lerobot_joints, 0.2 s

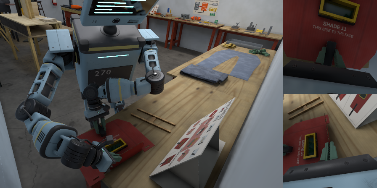R joints 80 30 -53 70 -78 82 -76, 561 -124 876, -17 72 -67, 97 23 0, 3. L joints 101 -14 -102 96 -119 94 126, 340 -137 841, 31 7 -95, 24 -97 1, 27. Torso joints 428. Base. Camera 992 -276 1468, -75 41 -52, 44 89 7
{"right_j1.pos": 79.8, "right_j2.pos": 30.1, "right_j3.pos": -52.7, "right_j4.pos": 69.9, "right_j5.pos": -77.7, "right_j6.pos": 82.4, "right_j7.pos": -75.7, "right_grip.pos": 3, "left_j1.pos": 101.0, "left_j2.pos": -14.1, "left_j3.pos": -101.8, "left_j4.pos": 95.7, "left_j5.pos": -119.1, "left_j6.pos": 93.6, "left_j7.pos": 126.2, "left_grip.pos": 24, "t1.pos": 427.7, "forward.pos": 0.0, "left.pos": 0.0, "turn_left.pos": 0.0}

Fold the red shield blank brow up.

{"right_j1.pos": 79.8, "right_j2.pos": 29.9, "right_j3.pos": -52.8, "right_j4.pos": 69.3, "right_j5.pos": -77.6, "right_j6.pos": 82.6, "right_j7.pos": -76.0, "right_grip.pos": 0, "left_j1.pos": 100.6, "left_j2.pos": -14.0, "left_j3.pos": -102.3, "left_j4.pos": 95.0, "left_j5.pos": -119.3, "left_j6.pos": 93.0, "left_j7.pos": 125.8, "left_grip.pos": 0, "t1.pos": 427.4, "forward.pos": 0.1, "left.pos": 0.0, "turn_left.pos": 0.0}
